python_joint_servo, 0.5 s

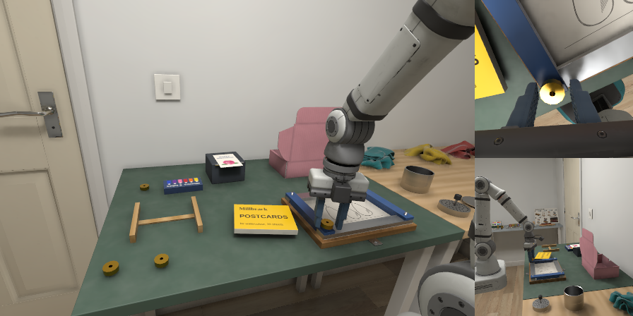R joints 13 0 142 0 37 -161, 349 -68 55, 1 0 -100, -54 -84 0, 36. Torso joints 377. Camera 28 327 376, 84 -41 -35, -43 -90 4
arm.servo_j([0.233, 0.001, 2.480, 0.002, 0.651, -2.806])
arm.gripper.move(0.036)
torso.move(0.377)

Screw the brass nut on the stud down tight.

arm.servo_j([0.231, 0.001, 2.478, -0.003, 0.654, -2.204])
arm.gripper.move(0.016)
